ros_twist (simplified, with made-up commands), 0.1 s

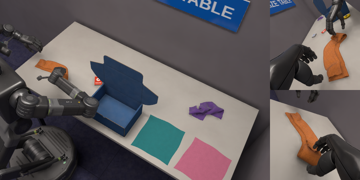R 351 63 851, 12 15 -98, 62 76 19, 53, tips 15 13 124, 21 80 125, 4 82 125, -13 79 122, -27 82 109. L 362 328 908, 20 -28 -94, -53 78 -35, 50, tips 15 -14 125, 21 -79 125, 4 -80 125, -12 -80 122, -27 -82 109. Base. Camera -155 -1068 2297, 45 39 -81, 69 -72 4

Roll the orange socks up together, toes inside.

right_twist: {linear: {x: 0.000, y: 0.004, z: -0.039}, angular: {x: 0.00, y: 0.00, z: 0.00}}
right_gripper: {position: 0.046}
right_thumb: {thumb_x: 0.000, thumb_y: 0.015, thumb_z: 0.000}
right_index: {index_x: 0.000, index_y: -0.019, index_z: 0.000}
right_middle: {middle_x: 0.000, middle_y: -0.017, middle_z: 0.000}
right_ring: {ring_x: 0.000, ring_y: -0.012, ring_z: 0.000}
right_little: {little_x: 0.001, little_y: -0.029, little_z: 0.001}
left_twist: {linear: {x: 0.000, y: 0.000, z: 0.000}, angular: {x: 0.00, y: 0.00, z: 0.00}}
left_gripper: {position: 0.050}
left_thumb: {thumb_x: 0.000, thumb_y: 0.000, thumb_z: 0.000}
left_index: {index_x: 0.000, index_y: 0.000, index_z: 0.000}
left_middle: {middle_x: 0.000, middle_y: 0.000, middle_z: 0.000}
left_ring: {ring_x: 0.000, ring_y: 0.000, ring_z: 0.000}
left_little: {little_x: 0.000, little_y: 0.000, little_z: 0.000}
cmd_vel: {linear: {x: 0.000, y: 0.000}, angular: {z: 0.00}}
